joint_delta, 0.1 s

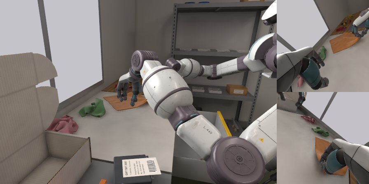R joints 75 57 -45 116 49 -65 31, 743 -247 869, 10 4 -99, 95 30 11, 0, tips 22 55 150, 30 67 153, 6 68 153. L joints 84 36 -38 104 57 -79 10, 805 121 965, 8 -6 -100, -81 57 -10, 47, tips 22 -24 153, 30 -91 154, 6 -92 154. Torso joints 374. Base. Camera 572 897 1273, 22 -93 -31, -97 -23 1

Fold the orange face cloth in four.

R500499501500497497505500t503517493i499487494m500495498 L506488494487500503490499t500499500i500500500m500500500 B500500500
